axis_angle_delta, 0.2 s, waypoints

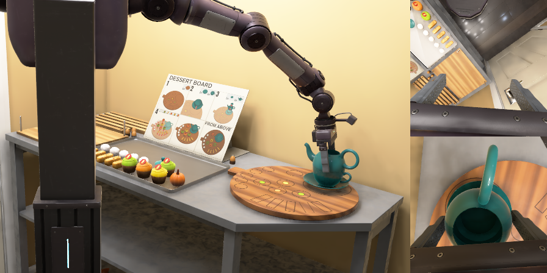R 146 -817 107, -11 -18 -98, -84 54 0, 110. L 513 189 591, 0 0 -100, 0 100 0, 110. Base. Camera -1384 -116 665, 94 -17 -29, -16 -99 5

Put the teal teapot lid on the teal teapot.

right position: 0.0 0.0 0.0; rotation: 0.10 -0.94 -0.32 0.1
left position: 0.0 0.0 0.0; rotation: -0.65 -0.76 0.03 0.1
base: 0.0 0.0 0.0
